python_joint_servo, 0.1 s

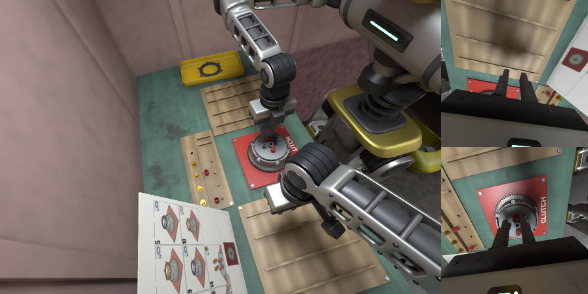R joints 91 20 -101 118 -94 80 6, 313 -23 104, -1 -1 -100, -100 -4 1, 24. L joints 84 57 -95 123 -98 83 -23, 360 203 102, 0 0 -100, 100 0 0, 24. Torso joints 466. Base. Camera 505 312 599, -7 -54 -84, -96 26 -9
right.servo_j([1.588, 0.348, -1.770, 2.063, -1.641, 1.397, 0.110])
right.gripper.move(0.024)
left.servo_j([1.474, 0.986, -1.657, 2.146, -1.708, 1.457, -0.400])
left.gripper.move(0.024)
torso.move(0.466)
base.move(0.000, 0.000, 0.000)

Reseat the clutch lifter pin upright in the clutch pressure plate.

right.servo_j([1.576, 0.326, -1.776, 2.053, -1.655, 1.391, 0.155])
left.servo_j([1.474, 0.985, -1.657, 2.144, -1.706, 1.459, -0.399])
